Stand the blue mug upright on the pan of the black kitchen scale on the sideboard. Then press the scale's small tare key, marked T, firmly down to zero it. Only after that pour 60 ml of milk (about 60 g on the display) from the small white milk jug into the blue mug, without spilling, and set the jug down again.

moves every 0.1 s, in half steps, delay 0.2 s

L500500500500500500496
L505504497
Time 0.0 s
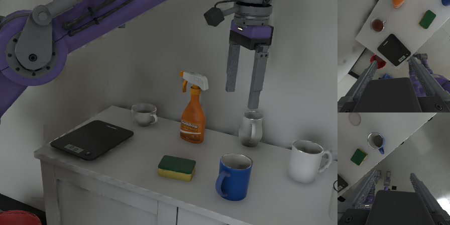C524 R541571422500600500533500406080e452540387 L468555516500600500533500406080e389520459

L513510491500500500492
L528520480500500497500
L542534470500500497496
L555544460500500497500
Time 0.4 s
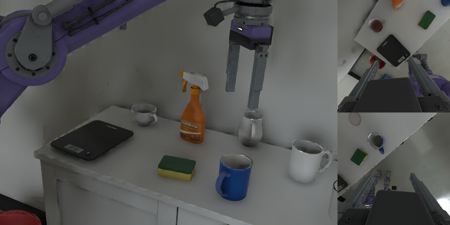C524 R541571422500600500533500406080e452540387 L471558514501600500533500406072e389520459

L567552452502498496496
L572556449501498494500
L573556448501500494496
L573556448502500496500
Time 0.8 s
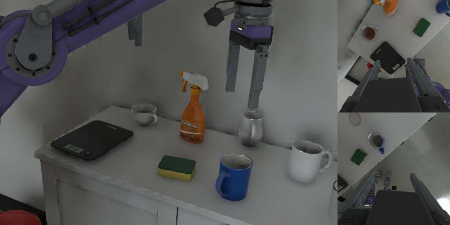C524 R541571422500600500533500406080e452540387 L484569504503600501534500406064e391520458

L573556448502500496496
L573556448501500494500
L572556449501500494496
L572556449501498494500
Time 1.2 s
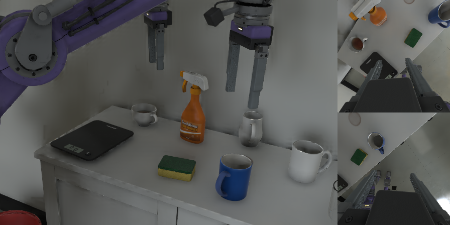C524 R541571422500600500533500406080e452540387 L502583491507600503534501406052e398523458

L572556449501498494496
L573556448501500494500
L573556448501500494496
L572556449
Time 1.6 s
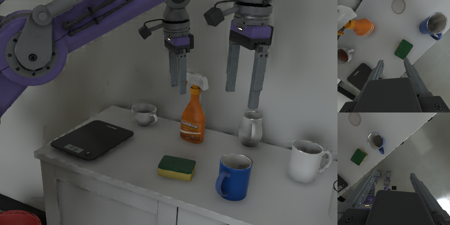C524 R541571422500600500533500406080e452540387 L516593481510599504535501406048e408527458

L572556449501500494496
L573556448501500494500
L573556448501498494500
L567552452
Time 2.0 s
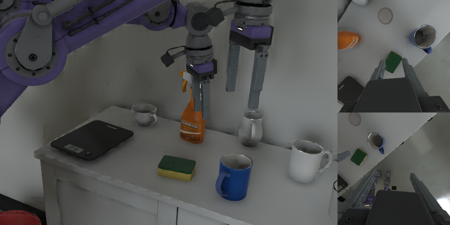C524 R541571422500600500533500406080e452540387 L532606470513599505535500406040e420535456

L559546458502500496500
L544536466
L528524477500500497500
L516512488
